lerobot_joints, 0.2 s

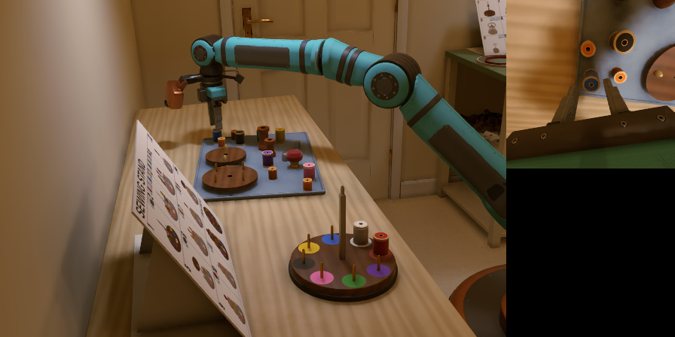R joints 61 42 47 0 90 -53, 546 -858 68, 0 1 -100, 13 99 1, 42. Camera 1229 634 601, -44 -81 -39, -87 50 -6
{"j1.pos": 60.6, "j2.pos": 42.4, "j3.pos": 47.1, "j4.pos": 0.2, "j5.pos": 90.5, "j6.pos": -53.3, "grip.pos": 38}

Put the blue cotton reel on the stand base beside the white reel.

{"j1.pos": 60.6, "j2.pos": 42.1, "j3.pos": 49.8, "j4.pos": 0.2, "j5.pos": 88.2, "j6.pos": -53.3, "grip.pos": 38}
